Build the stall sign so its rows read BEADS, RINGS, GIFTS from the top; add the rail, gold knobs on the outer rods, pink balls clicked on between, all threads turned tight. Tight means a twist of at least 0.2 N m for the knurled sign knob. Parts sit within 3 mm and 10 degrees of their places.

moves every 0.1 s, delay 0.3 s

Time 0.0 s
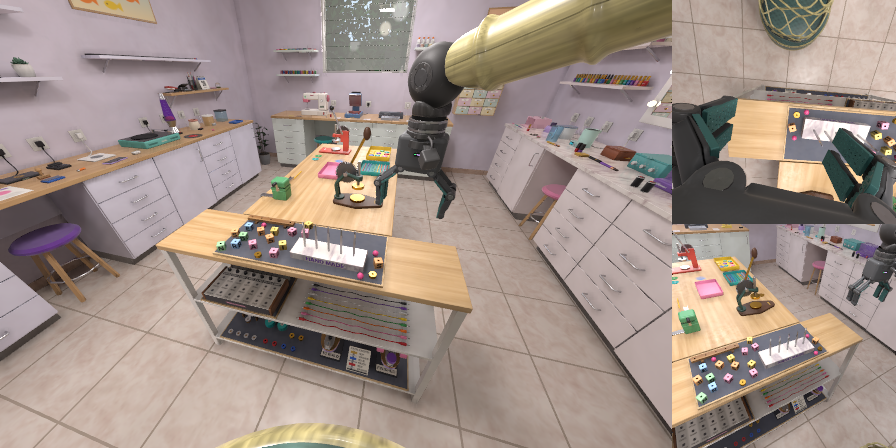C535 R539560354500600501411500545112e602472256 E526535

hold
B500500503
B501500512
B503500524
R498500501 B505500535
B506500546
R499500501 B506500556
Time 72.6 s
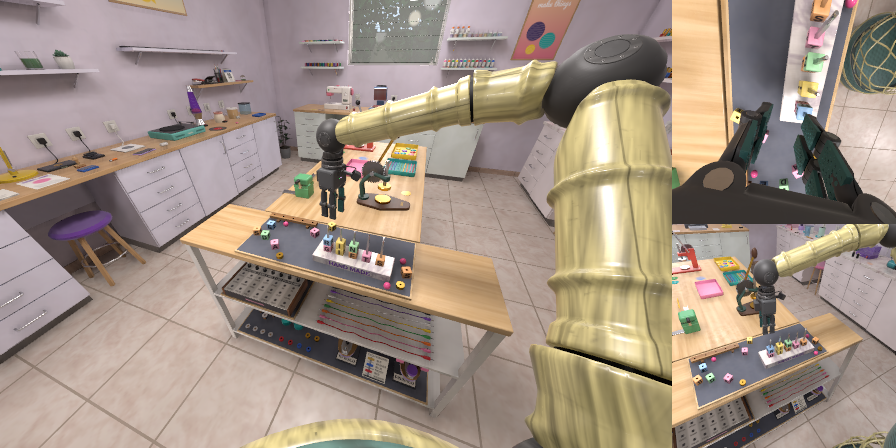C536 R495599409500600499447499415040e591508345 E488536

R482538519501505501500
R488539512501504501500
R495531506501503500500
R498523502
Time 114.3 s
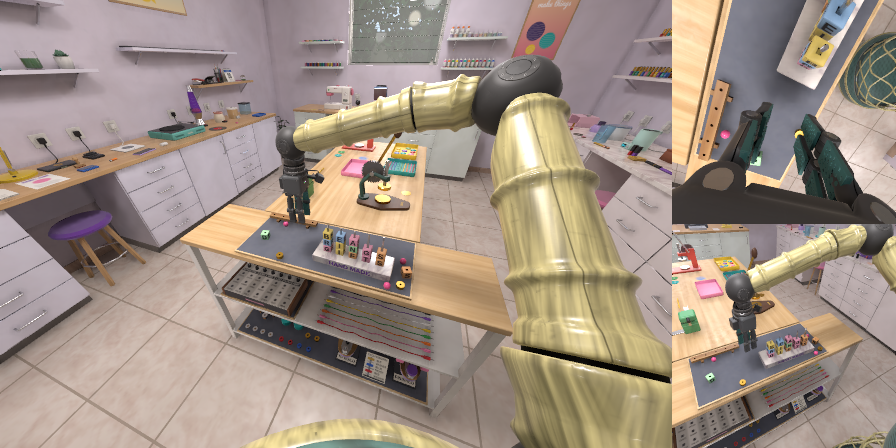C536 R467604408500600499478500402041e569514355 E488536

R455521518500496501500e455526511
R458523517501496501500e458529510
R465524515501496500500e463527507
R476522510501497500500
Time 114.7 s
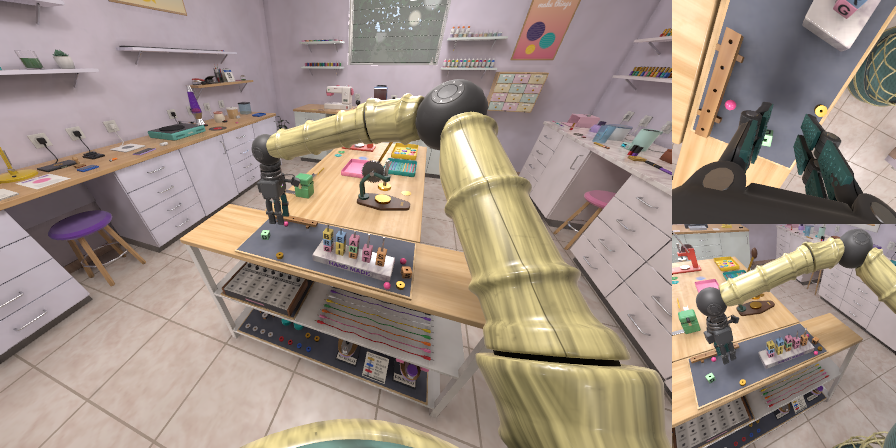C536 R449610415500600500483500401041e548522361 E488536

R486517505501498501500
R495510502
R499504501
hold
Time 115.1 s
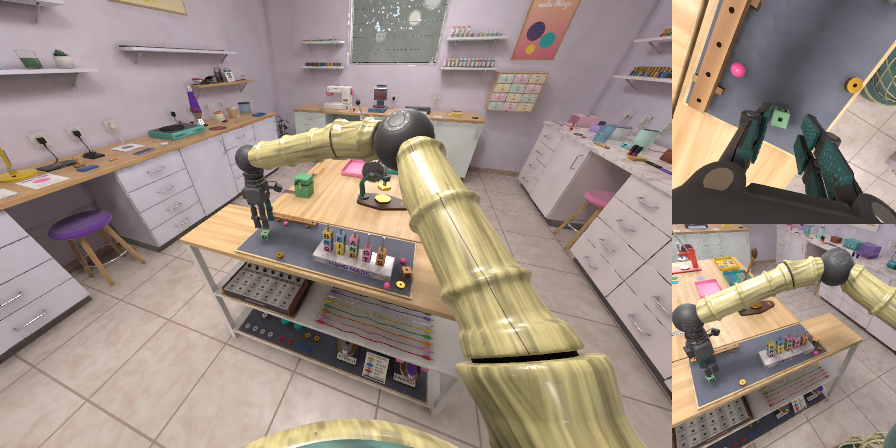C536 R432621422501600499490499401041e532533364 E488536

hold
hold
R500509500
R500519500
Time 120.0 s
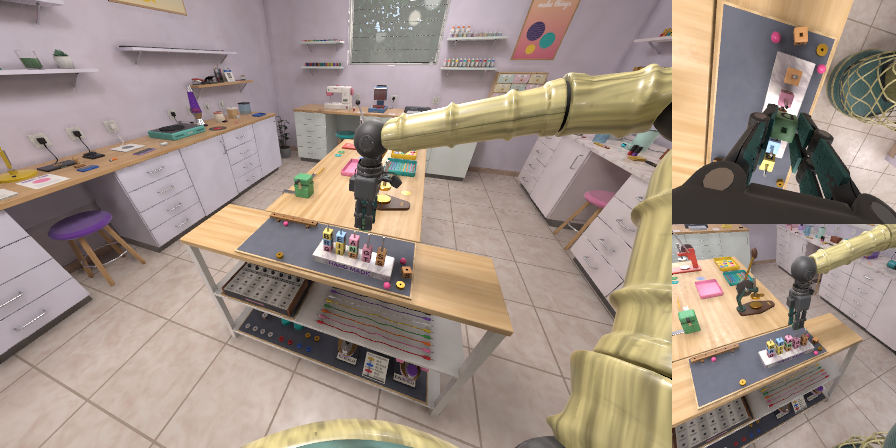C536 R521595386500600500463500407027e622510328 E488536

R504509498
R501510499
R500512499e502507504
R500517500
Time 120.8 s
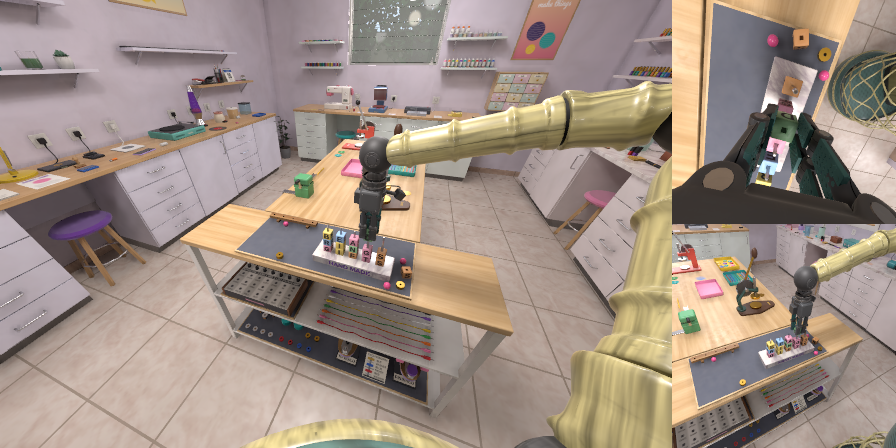C536 R525604385500600500463500407027e625514329 E488536

R500507500500500500510
R500502499501500500509
hold
hold
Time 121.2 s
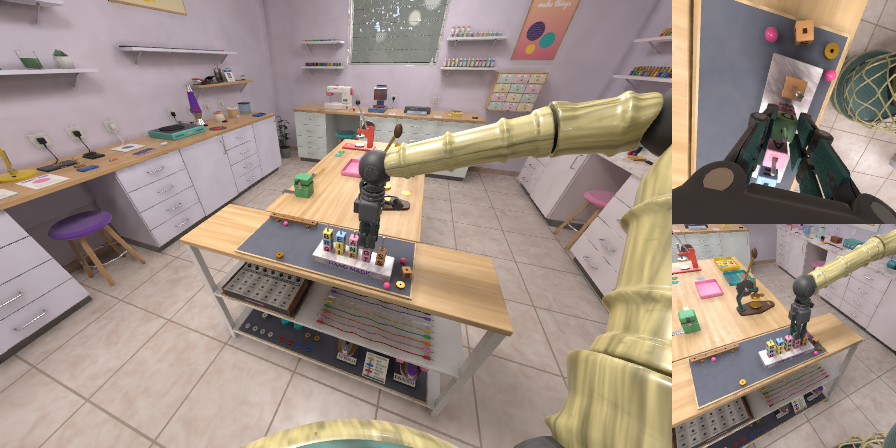C536 R525612385500600500463500407027e624516331 E488536

hold
hold
R499489500500500500504e502500498
R500478500e504497494
R506469498500497500500e509495488
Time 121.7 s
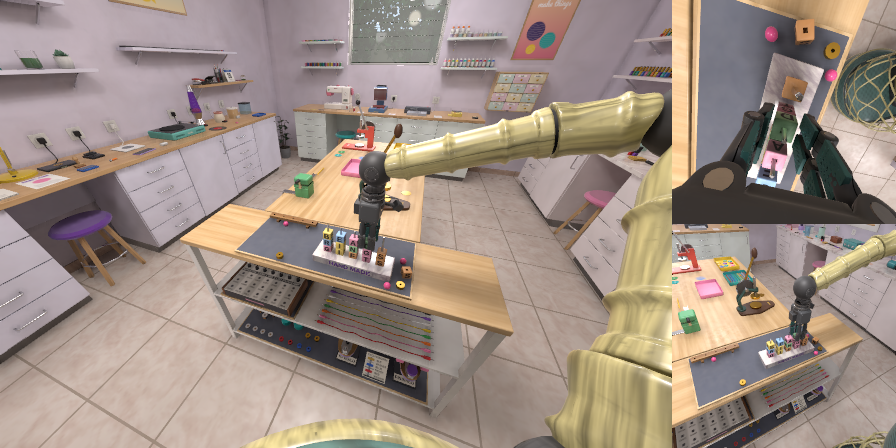C536 R525613385500600500463500407037e624516331 E488536

R514467494499493500500e516497483
R529475490500490500500e529506477
R541487486500487500500e540517472
R547501484500486500500e542525472
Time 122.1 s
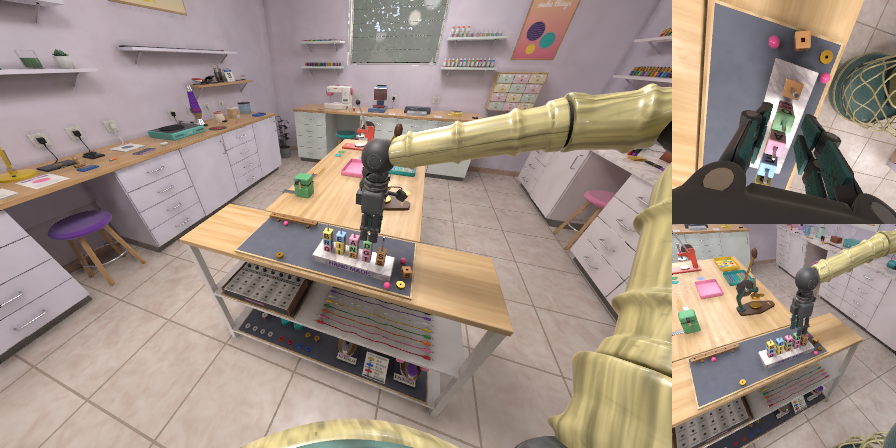C536 R527603384500600500466500406040e627514328 E488536

R545513485499487499500e540530475
R538527488499488499500
R531537490500490499500
R521543493500493500500
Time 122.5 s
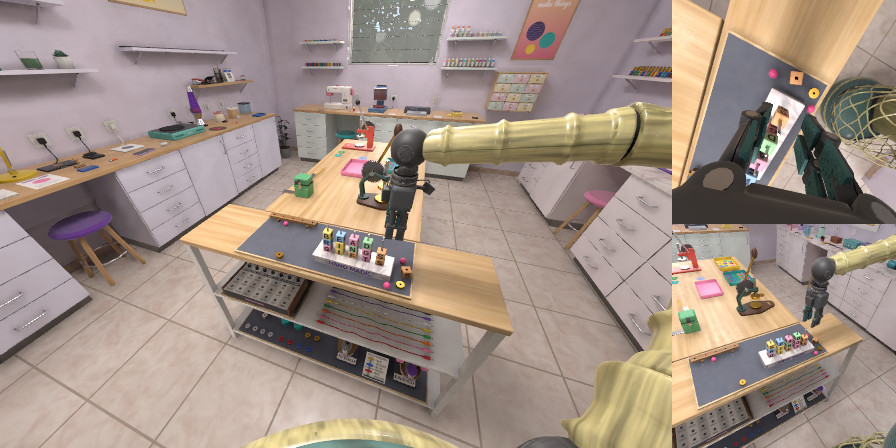C536 R544599378499600501484500401041e642521316 E488536

R511541495500495500500e509521500
R504533497500496499500e504514504
R501522499
R500511499
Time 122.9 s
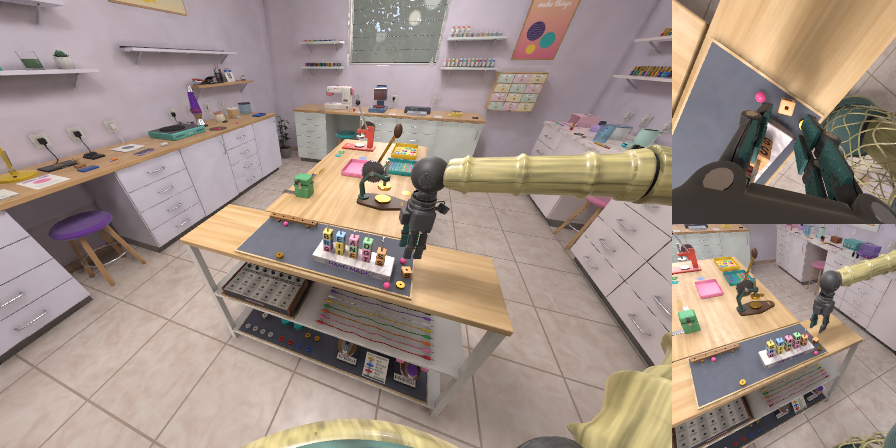C536 R555613375499600500497500400041e654534310 E488536

R500504499
hold
hold
hold
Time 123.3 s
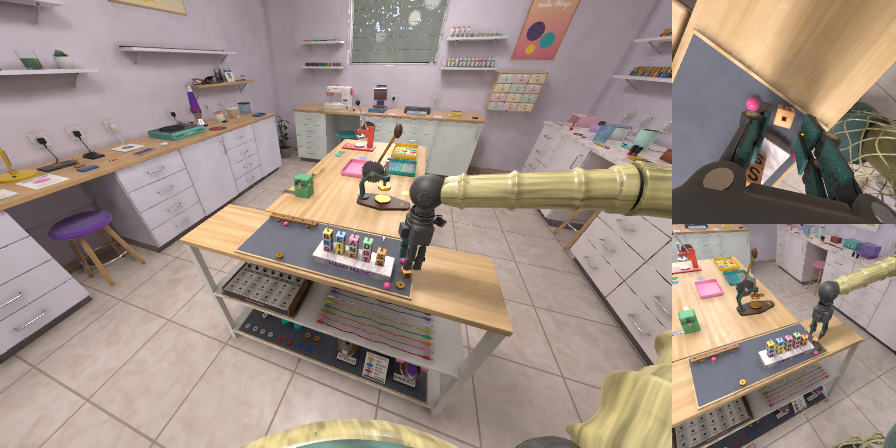C536 R557624374500600500500500400041e655538311 E488536

R499500500
hold
R499500501
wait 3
R498509499
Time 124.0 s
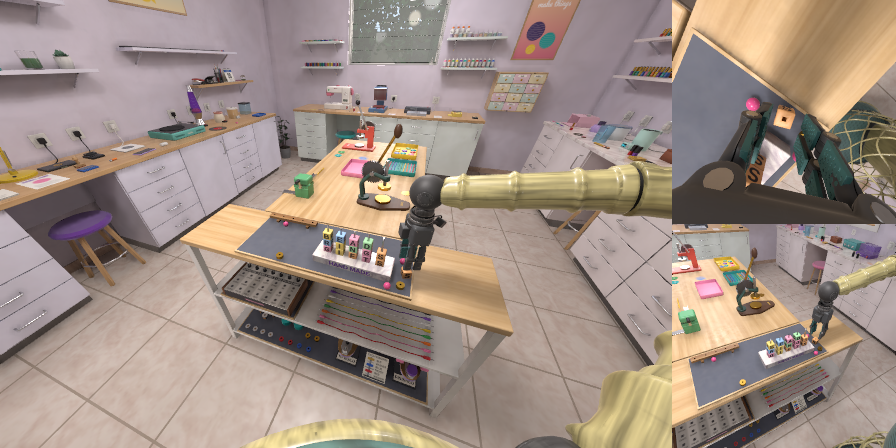C536 R556624374500600500500500400041e655538311 E488536

R497518498
R498521499
R499518499
R500512499
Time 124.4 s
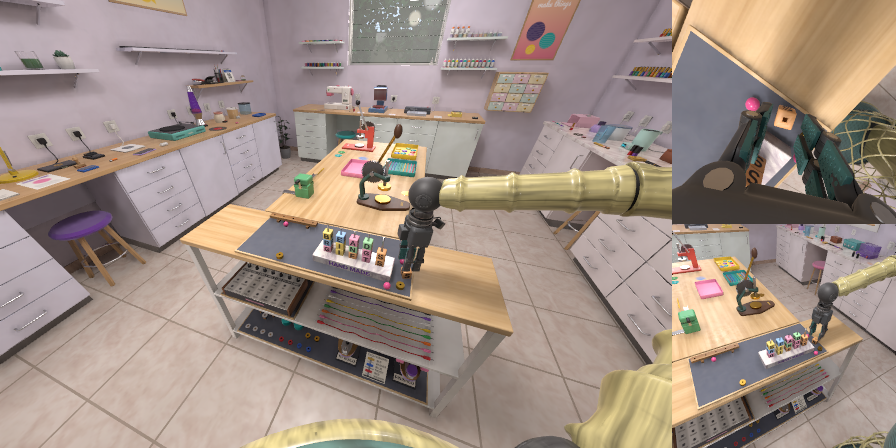C536 R556627374500600500500500400041e654538312 E488536

R500507499
hold
R499500500
R499500500500500500460
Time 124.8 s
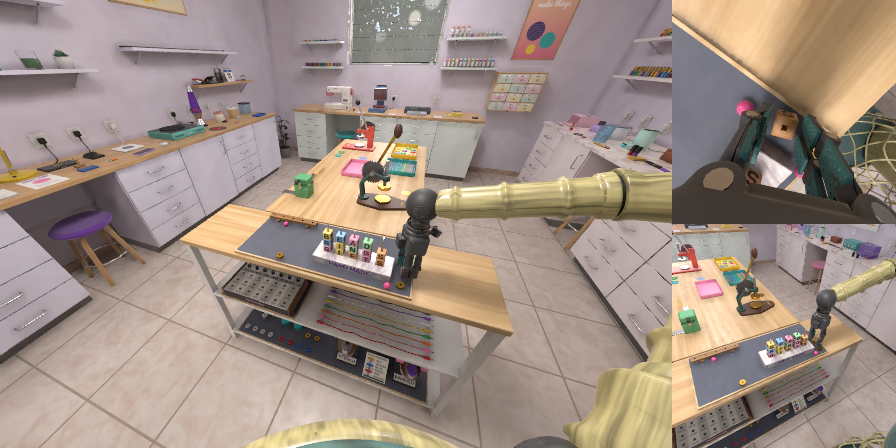C536 R556634374500600500500500400041e653539314 E488536

Re501504500
hold
hold
hold
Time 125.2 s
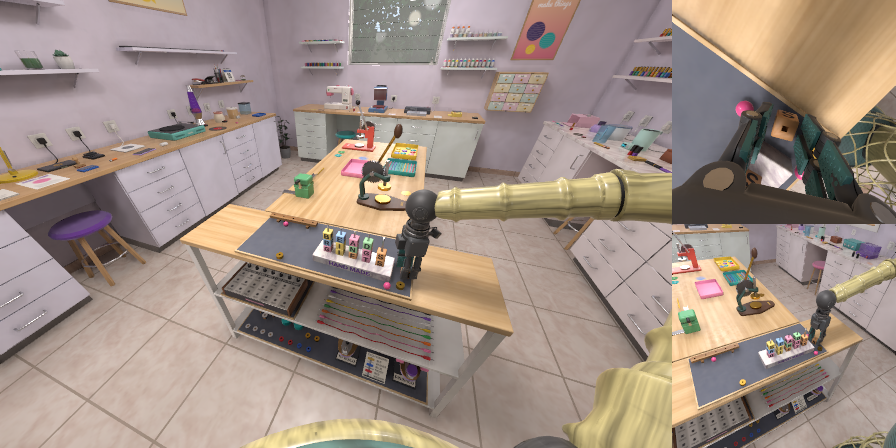C536 R556634374500600500500500400036e653539314 E488536

hold
R499488500500501500500
R499475500
R496461500500502500500
R493452502500504500500e498484494
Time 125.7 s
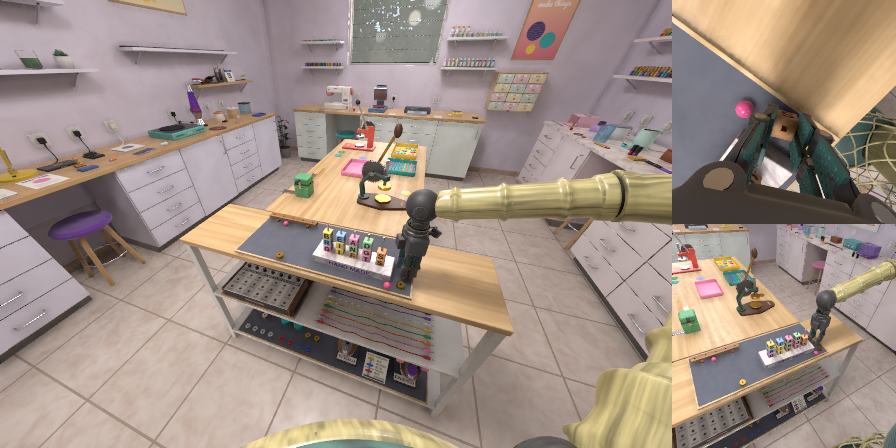C536 R556634374500600500500500400027e654540314 E488536

R488447504499506500500e493480498
R483448506499507500500e485474503
R474453508500510499500e477468509
R466458511500513499500
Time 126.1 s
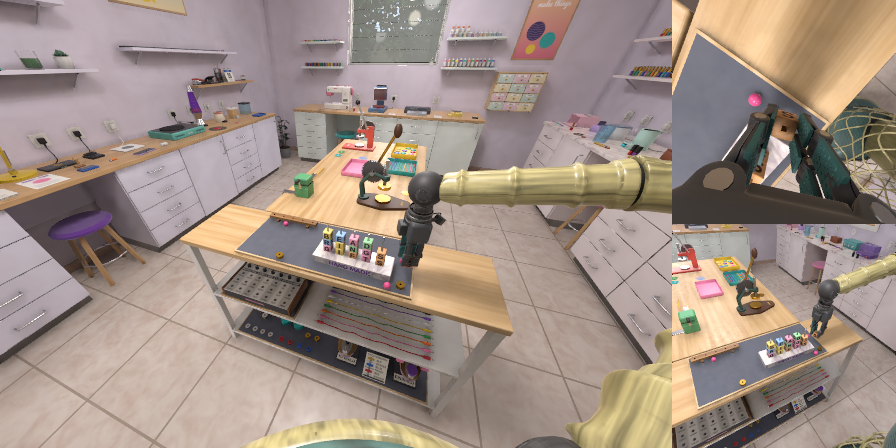C536 R554619374500600501497501400027e654535311 E488536

R460470513500514500500
R460483513500515500500
R471495510500513500500
R483501506500509501500e486494510
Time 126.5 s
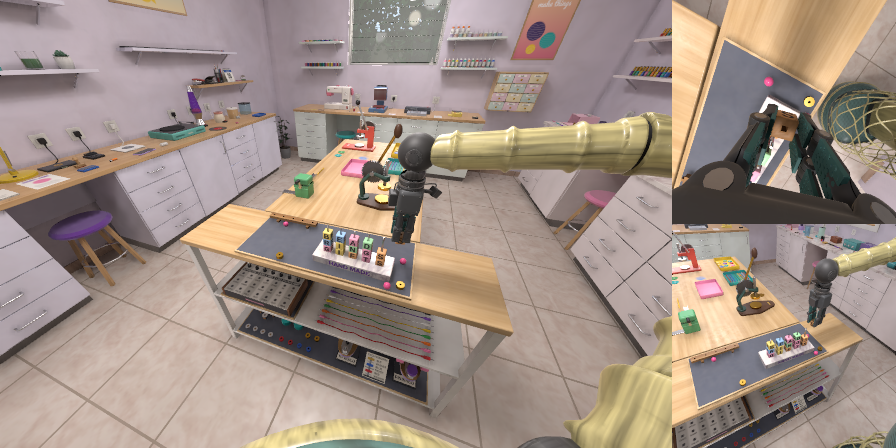C536 R546600377500600500484500401027e644522315 E488536

R493503502501504501500
R499504500
hold
R499501499500500500500
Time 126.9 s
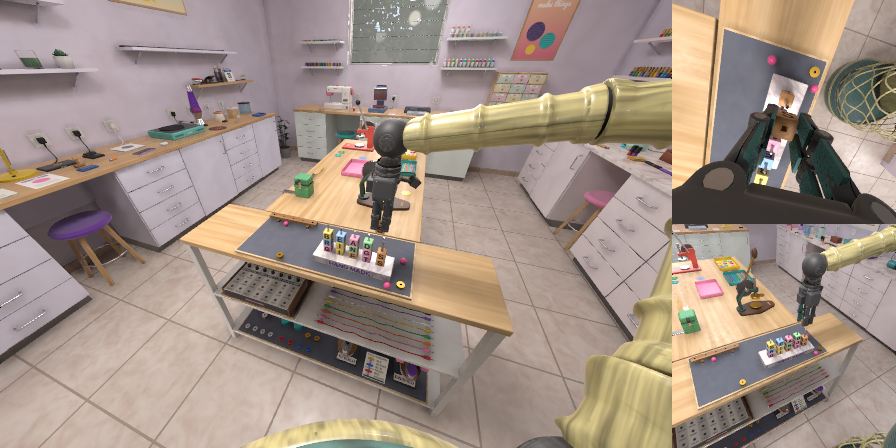C536 R532594382501600499464500407027e632513322 E488536

hold
R500501500
hold
hold
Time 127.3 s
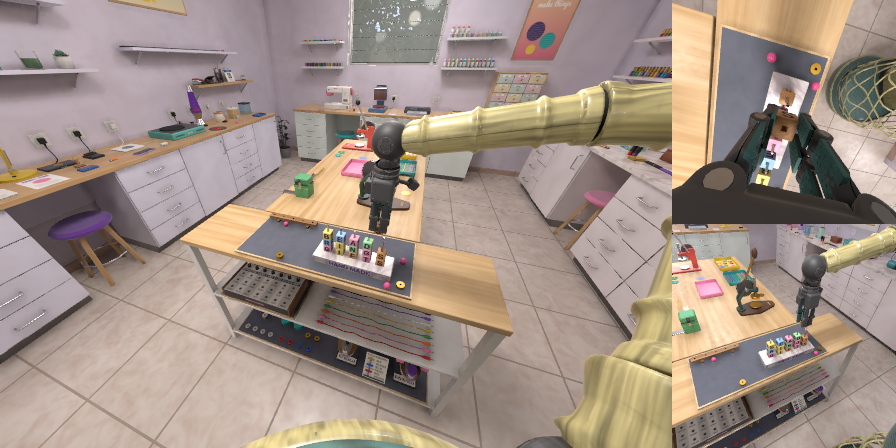C536 R531595382500600500463500407027e632513322 E488536

hold
hold
R500499500
hold
R500499499
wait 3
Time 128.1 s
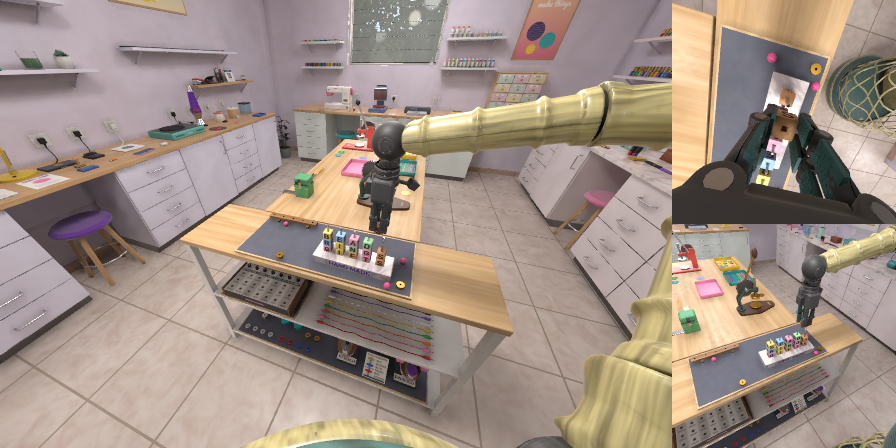C536 R531595382500600500463500407027e632513322 E488536

R506503497
R511506495
R510508495
R505509497
R501511499
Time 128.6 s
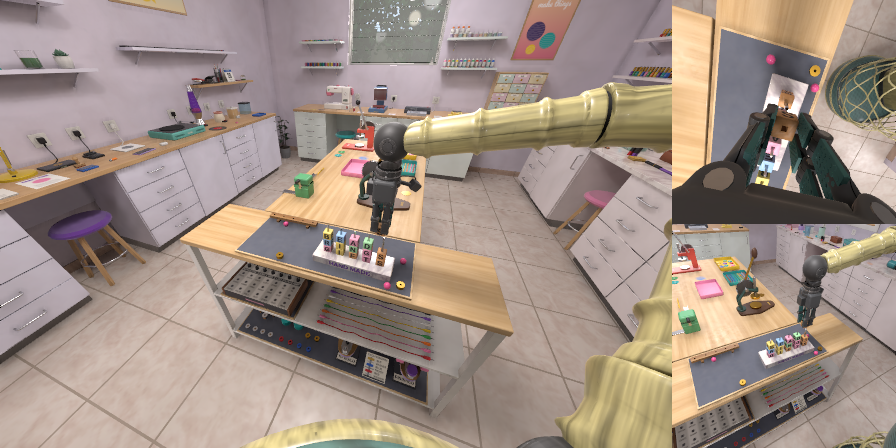C536 R532596382500600500463500407027e633514321 E488536

R500512499
R500517499e501508505
R500522500e501510507
R500523500
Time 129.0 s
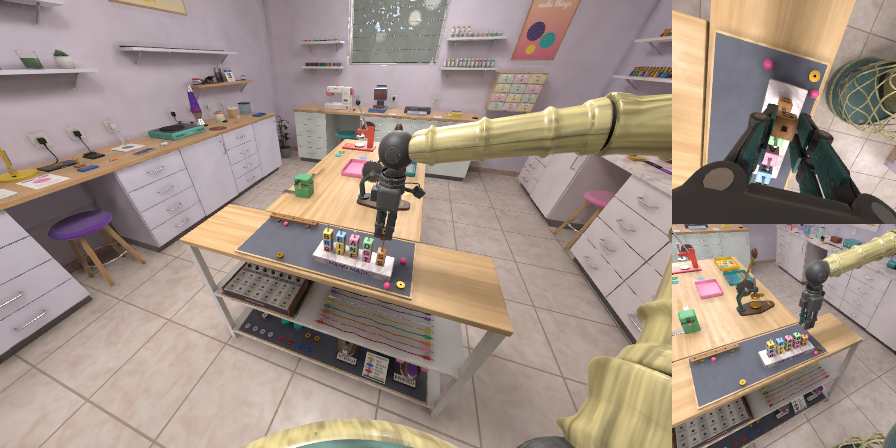C536 R535601380500600500463500407027e636516320 E488536

R499520500
R499513499
R499506499500500500510
R500502499500500500509
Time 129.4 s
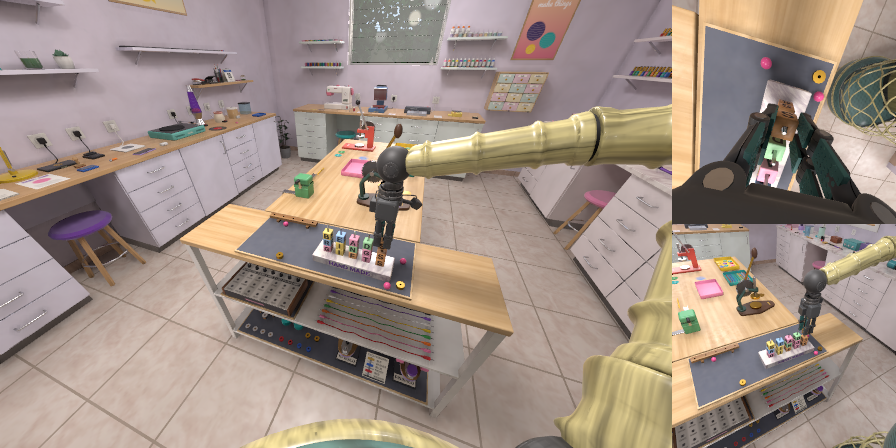C536 R535610380500600500463500407027e635519323 E488536

hold
hold
hold
hold
